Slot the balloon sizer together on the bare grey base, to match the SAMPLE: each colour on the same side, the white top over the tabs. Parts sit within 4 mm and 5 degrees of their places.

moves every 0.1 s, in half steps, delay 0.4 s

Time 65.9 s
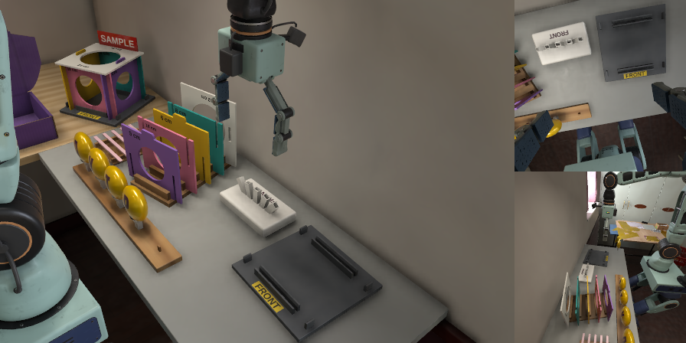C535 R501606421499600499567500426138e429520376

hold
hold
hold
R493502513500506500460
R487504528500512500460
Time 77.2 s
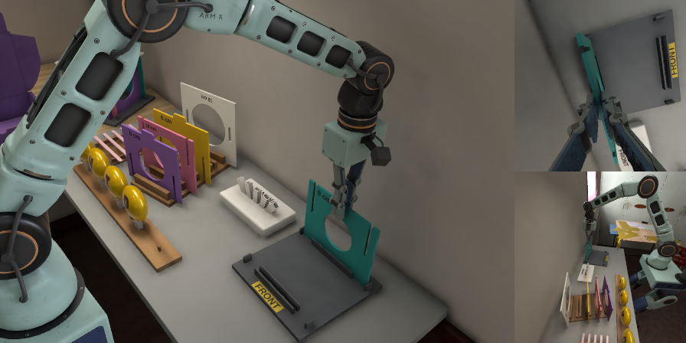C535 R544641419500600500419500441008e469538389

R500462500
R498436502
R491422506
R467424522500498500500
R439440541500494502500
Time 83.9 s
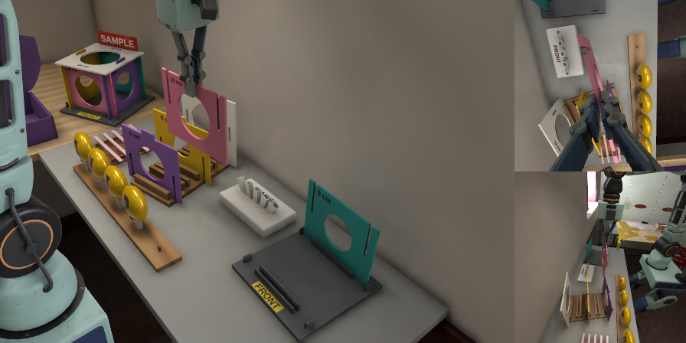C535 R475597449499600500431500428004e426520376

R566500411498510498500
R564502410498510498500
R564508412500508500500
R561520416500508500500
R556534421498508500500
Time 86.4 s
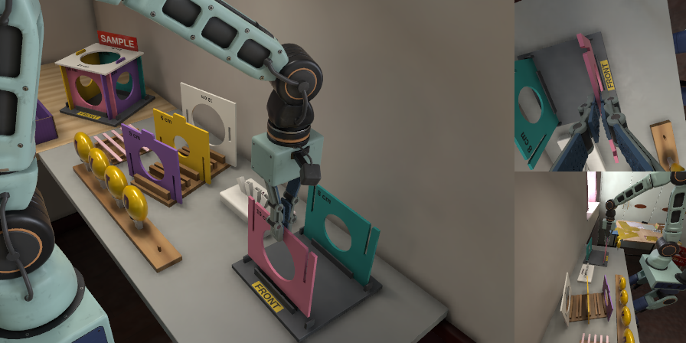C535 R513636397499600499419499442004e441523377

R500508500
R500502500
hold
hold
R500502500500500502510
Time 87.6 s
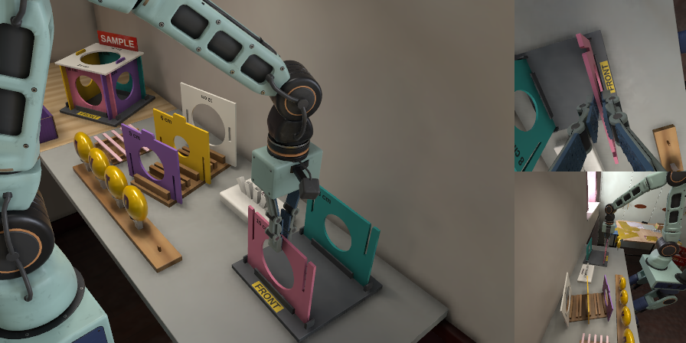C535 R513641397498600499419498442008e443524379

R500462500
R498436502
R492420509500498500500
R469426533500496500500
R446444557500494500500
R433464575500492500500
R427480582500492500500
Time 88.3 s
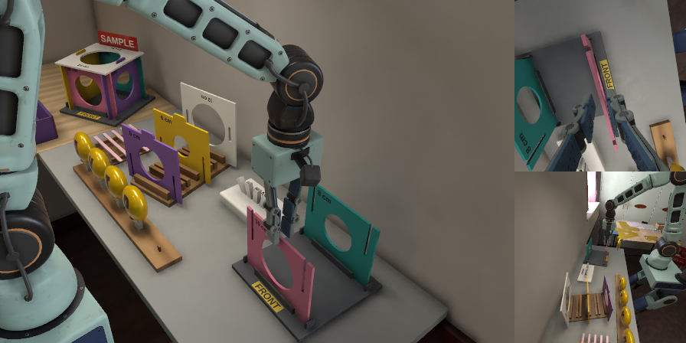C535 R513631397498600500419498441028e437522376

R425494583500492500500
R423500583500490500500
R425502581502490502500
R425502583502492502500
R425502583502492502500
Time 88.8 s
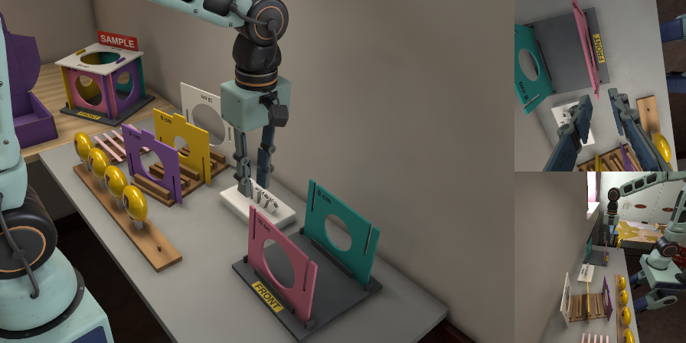C535 R497619414500600499423499436028e426520372

R423500583502492500500
R423500583502490500500
R423502583502490500500
R425502583502492502500
R425502581502492502500
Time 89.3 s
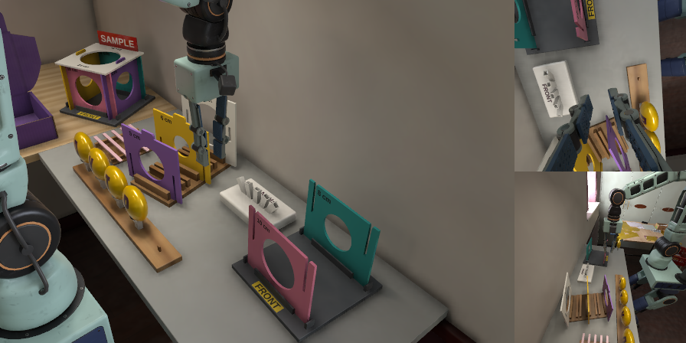C535 R477620436500600499428499430028e424520374

R425502581502490500500
R428502578502492500500
R438502568502494500500
R451502554502494500500
R464500538
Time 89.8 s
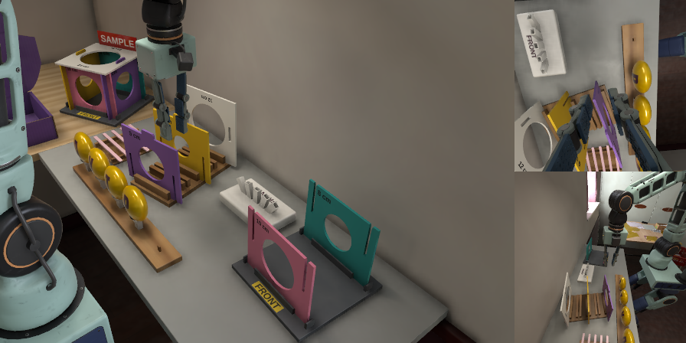C535 R456620458500600499435499424028e427521384

R477500524502496502500
R490500512
R497500504
hold
hold
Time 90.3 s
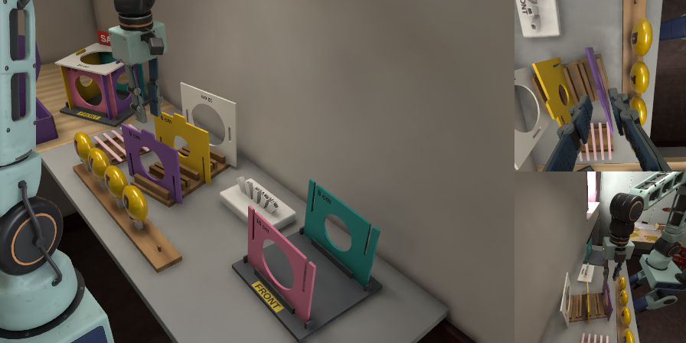C535 R443620473500600499439500421028e428523392

hold
hold
hold
hold
R500516500
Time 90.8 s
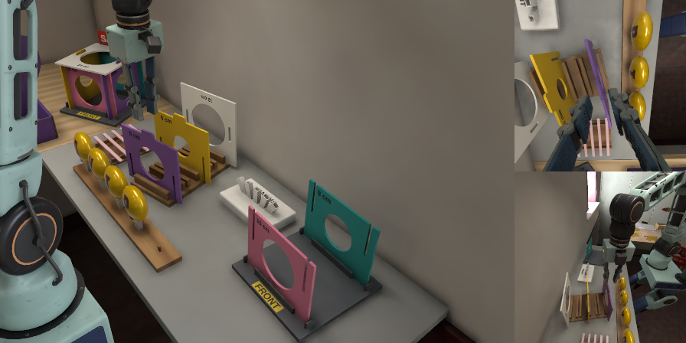C535 R442620474500600500439500420028e428523392

R500534502
R501554504498502498500
R499564504
R500566502e517512526
R500556500500500500500
R500542498
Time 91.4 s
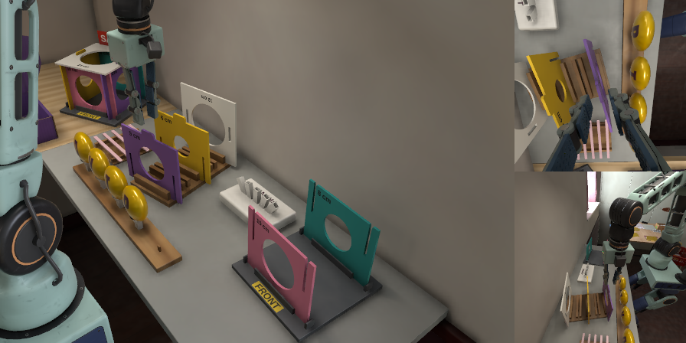C535 R442625474500600500439500420028e429524395

R498528500
R500514500
hold
hold
R500498500500500500472
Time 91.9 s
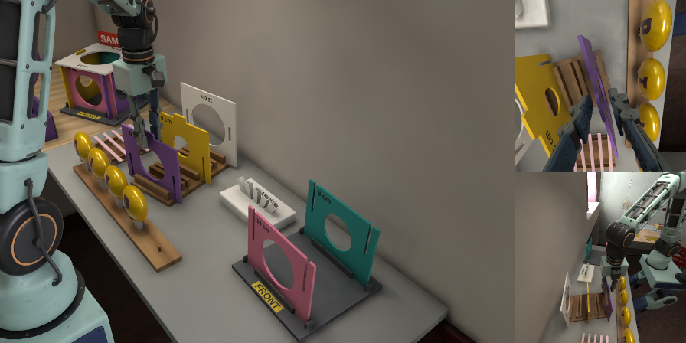C535 R442640475500600499439499421028e432527400

hold
R500500500
hold
hold
hold
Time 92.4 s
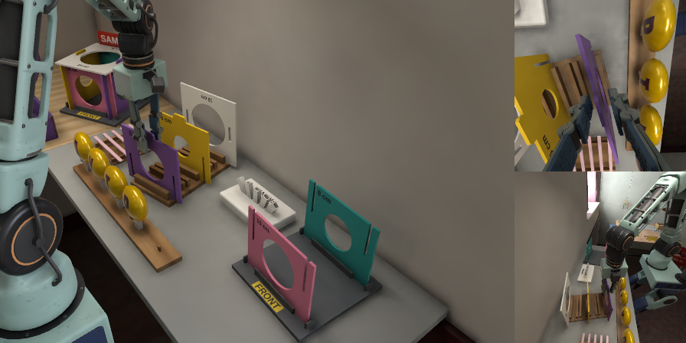C535 R442641475501600499439499421020e432527400

hold
hold
R500482500
R500460500
R500434500
R500412500
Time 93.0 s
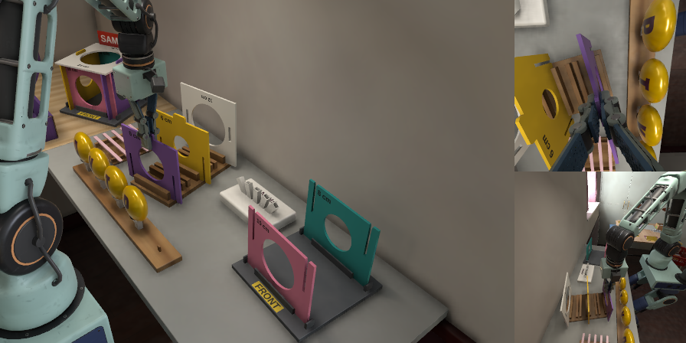C535 R442641475501600499439499421004e432527400

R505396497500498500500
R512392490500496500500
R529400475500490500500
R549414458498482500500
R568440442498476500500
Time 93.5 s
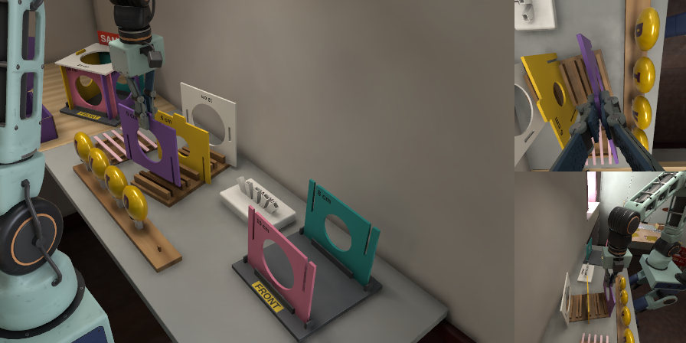C535 R442622474501600499439500421004e429524393

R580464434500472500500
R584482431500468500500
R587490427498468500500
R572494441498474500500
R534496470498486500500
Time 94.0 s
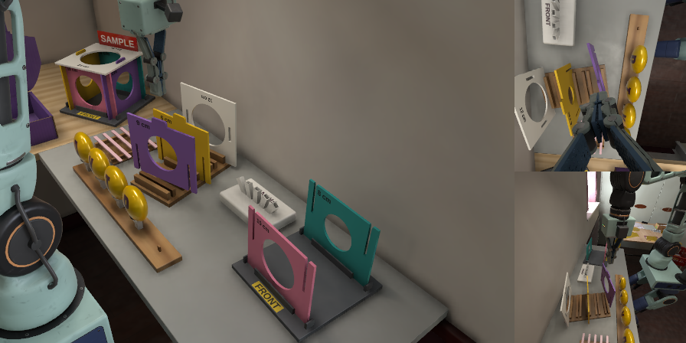C535 R456602462500600500454500411000e426521381

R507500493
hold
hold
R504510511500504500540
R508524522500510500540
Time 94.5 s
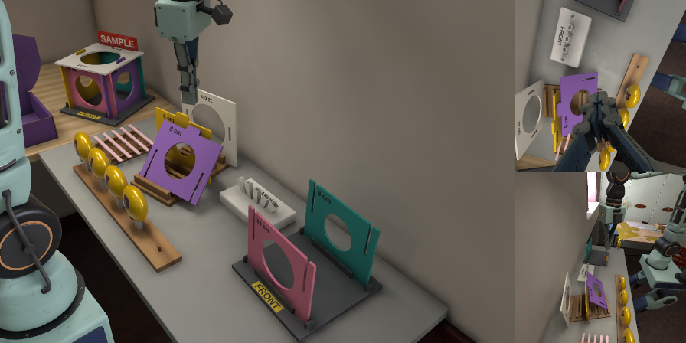C535 R470600451500600499471499404000e425520377

R511540539500518500540
R515552552502524500539
R519562561502528500500
R521564563502530500500
R516556556502526498500
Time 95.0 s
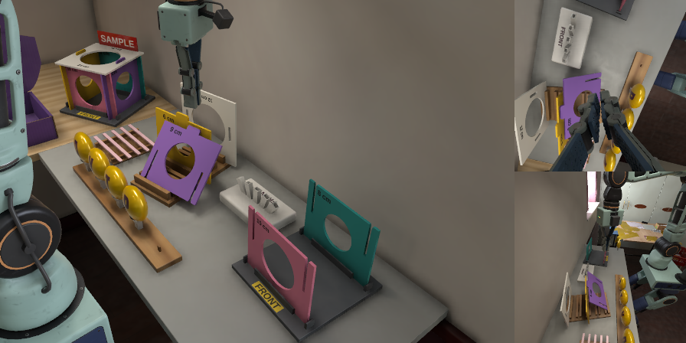C535 R471605455500600499464499407017e429521381

R512546545502522498500
R509532530502516500500
R508520520500508500500
R504508509500504498500
hold
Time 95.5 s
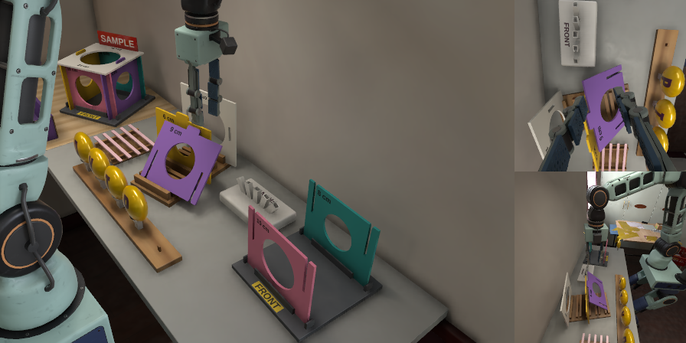C535 R476620470500600500443500418044e438526396

hold
hold
R500516502
R497534504
R497552504
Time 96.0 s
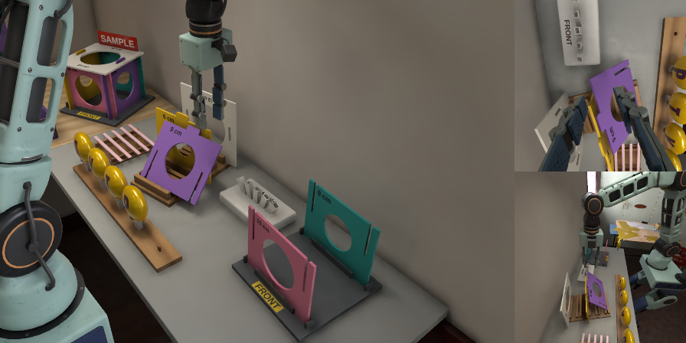C535 R477623473500600500439500421044e439528398

R497560504502498502500
R498558502
R500548500
R498544500
R498538500
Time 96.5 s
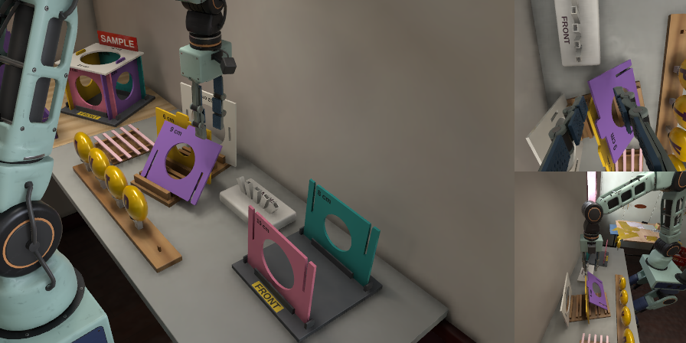C535 R476633474500600500440500420044e441529401

R493522493
R490504486
R487490483
R487484483
R485482481
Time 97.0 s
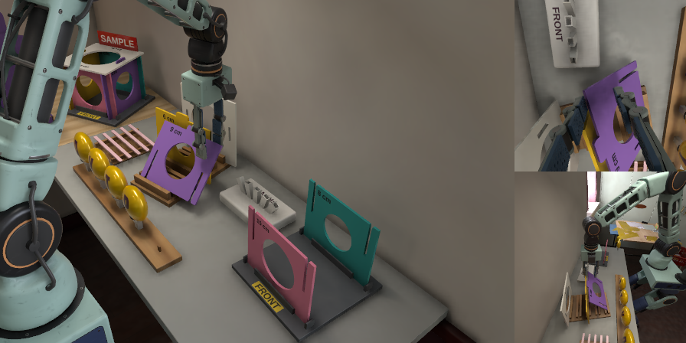C535 R476644473499600500440500420044e443531404

R485482481
R484484479
R482486476
R480488476
R480488476
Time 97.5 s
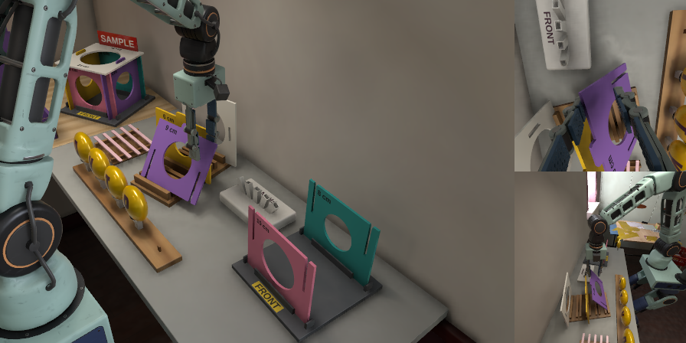C535 R472640468499600501440500420044e439528399

R480492476
R481496474
R481500474
R482500476
R484500479
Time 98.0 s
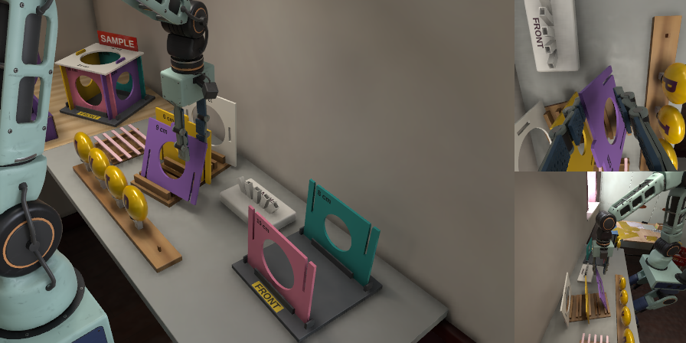C535 R467637462499600501440500420044e434524392

R484502479
R485502481
R487502483
R494500491
R498500498
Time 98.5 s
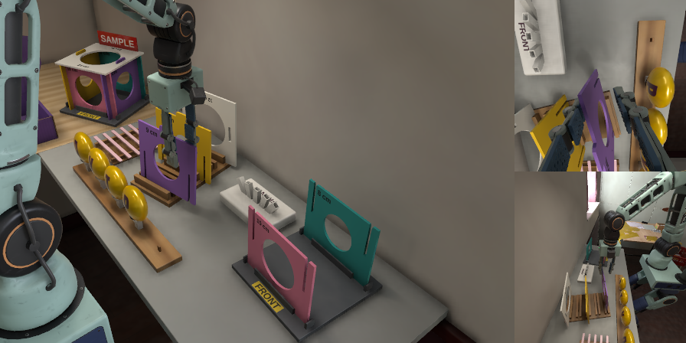C535 R462637455499600501440500420044e431522387

hold
hold
hold
hold
R499498504503500496476
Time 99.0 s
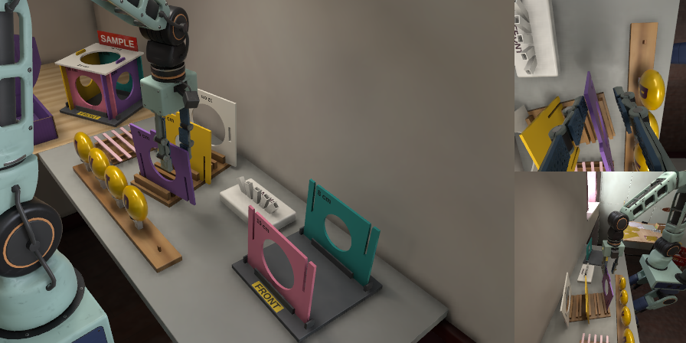C535 R460637453499600501440500420044e429522385

R499496508505500493500
R498496510507500493500
R498496510507498493500
R498496510509498494500
R496496511509498494500
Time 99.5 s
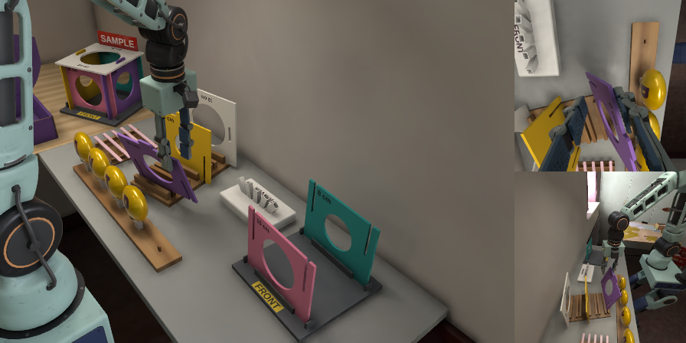C535 R460637454502600503440503420036e428521384

R494496511507500493500
R491496515507500493500
R484498517
R478500518502498498500
R477500522
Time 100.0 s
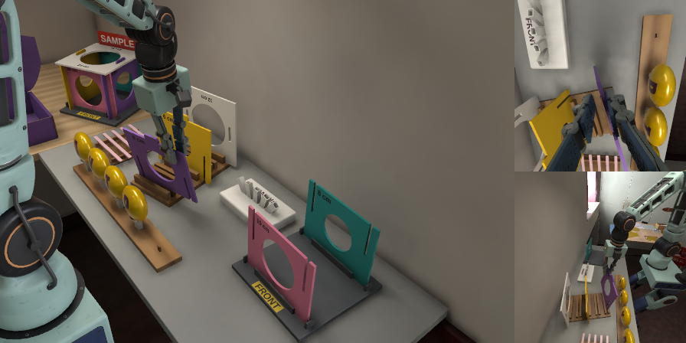C535 R459636457508599510441513420020e426521381

R478500520
R481500517498500502500
R481500515495500505500
R483500513493500507500
R485500513493500505500
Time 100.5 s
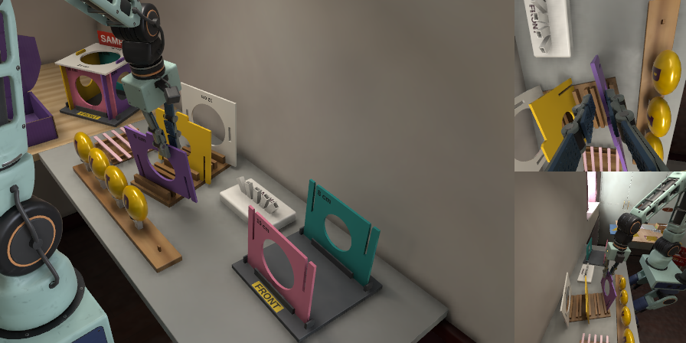C535 R454636462510599513442516420020e425521382

R488500510495500505500
R488502508495500505500
hold
R498500502
hold
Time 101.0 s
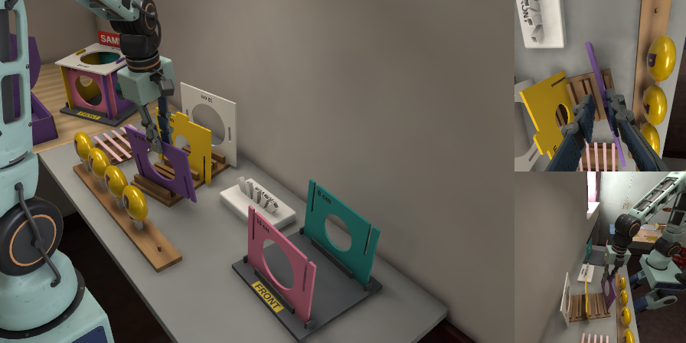C535 R450635465506600507442509419020e427522387

hold
R500500500500500500480
hold
hold
hold
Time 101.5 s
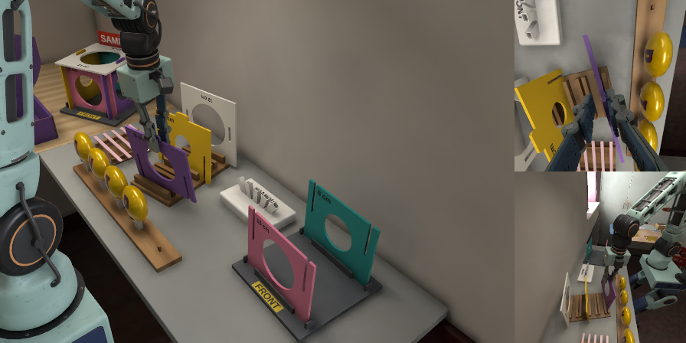C535 R449636466504600506441507419020e428522388

hold
hold
hold
hold
R500482500
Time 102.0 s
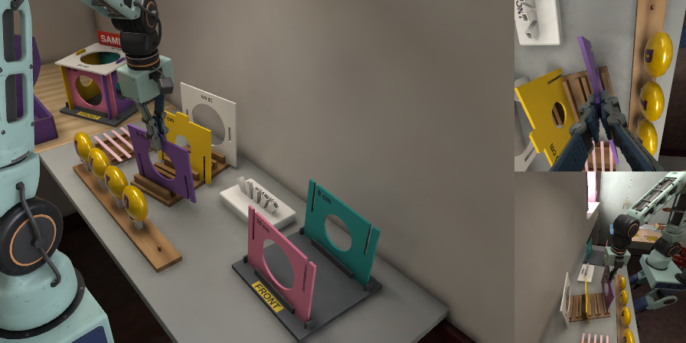C535 R449636466504600506441507419004e428522388

R500460500
R500432500
R502412500
R505398497
R512392490498496500500
R531400475498488500500
R553416459498480500500
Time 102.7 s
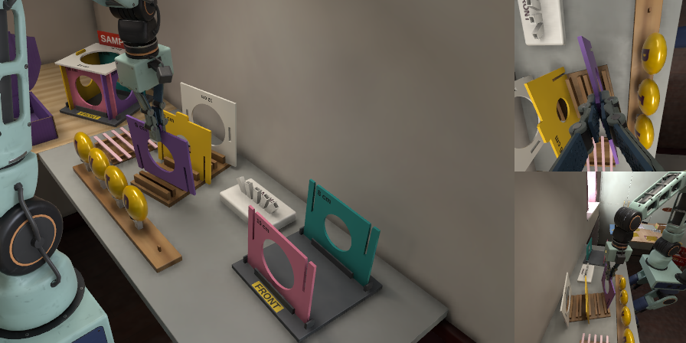C535 R449625466505600506441508419004e425521383

R572446442498474500500
R584468433498468500500
R589484429496466499500
R587492429496466499500
R589496429496464499500
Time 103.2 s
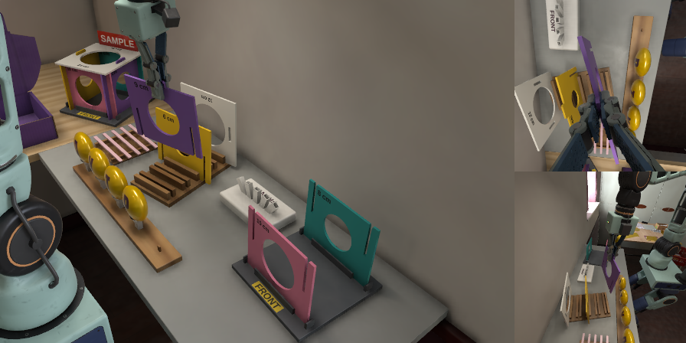C535 R458600459504600506451507413004e422520374

R589496429496464499500
R591496428496464497500
R589496429496464497500
R587494427496464499500
R589496427496462499500
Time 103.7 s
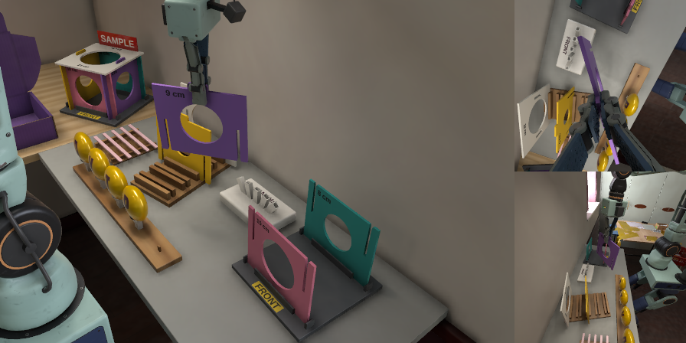C535 R481596440501600505481505402004e423519372

R589496427496462499500
R589494427496464497500
R587496429496466497500
R589496427496464499500
R587498429496464499500
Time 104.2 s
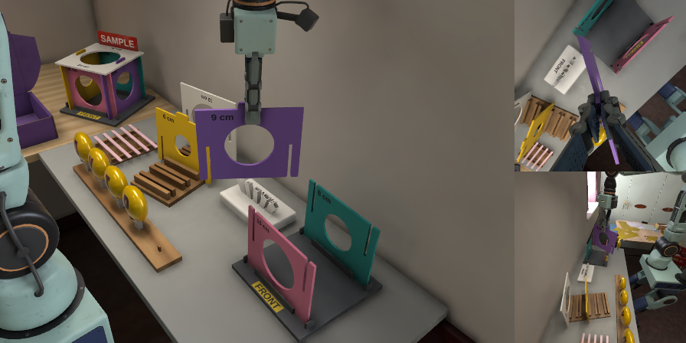C535 R505595421500600503515503401004e432521375

R582504434498468500500
R570512440498472498500
R558520452498478498500
R536522472498486498500
R517520487498492500500
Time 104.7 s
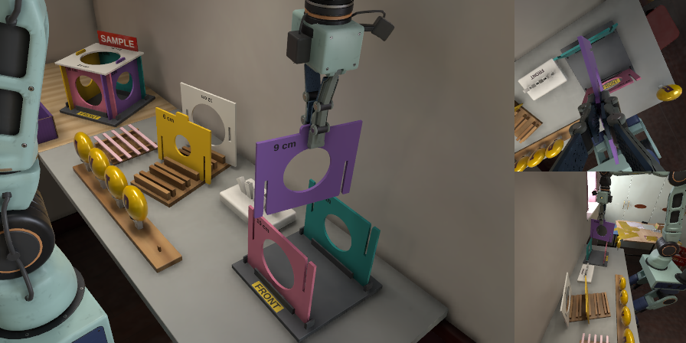C535 R529594402499600500546501411004e447525379

R505512497
R500504500
R500500500
hold
R500502500
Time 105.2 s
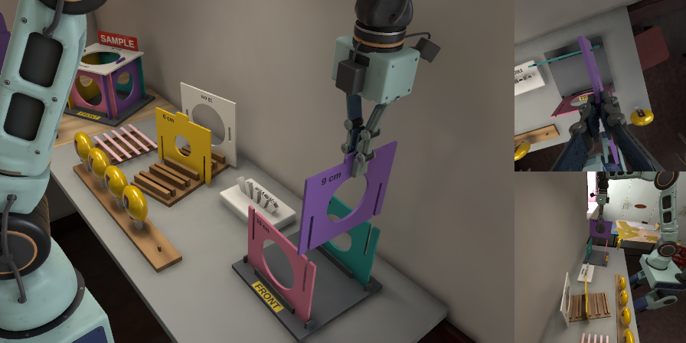C535 R540599393499600499559500419004e454528379

R501514504498500498500
R503528507
R501546504
R502560502
R500564500
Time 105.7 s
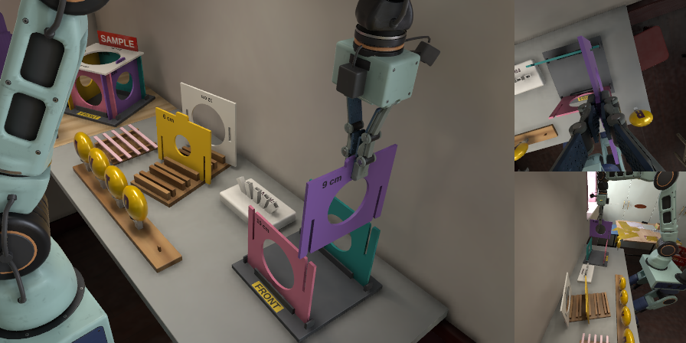C535 R540600393499600499559499419004e454528380

R500564500
R500554500
R500540500
R500532500
R500532500
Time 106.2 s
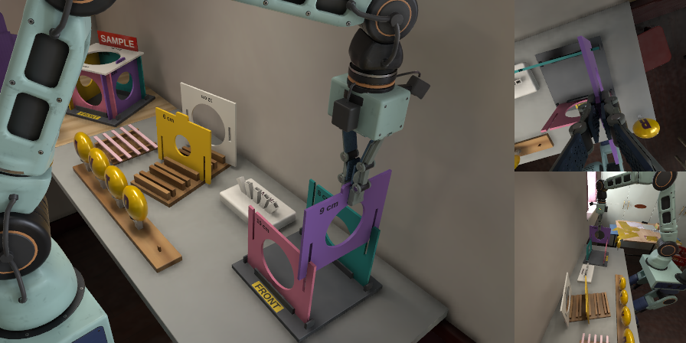C535 R540616394500600499559499419004e456528381

R500538500
R500546500
R500554500
R500554500
R500546500
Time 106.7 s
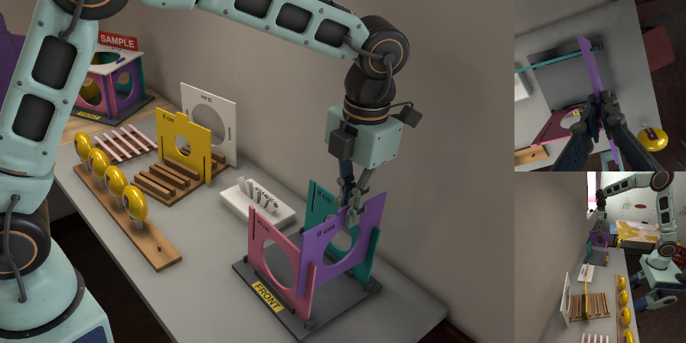C535 R540626394500600499559499419004e458530382

R500534500
R500524498
R498518498
R498510500
hold
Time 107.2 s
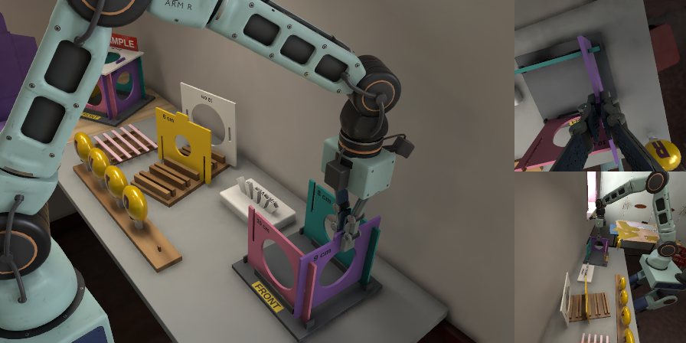C535 R540639394500600499559499419004e462532383

hold
R498508500500502500510
hold
hold
hold
hold
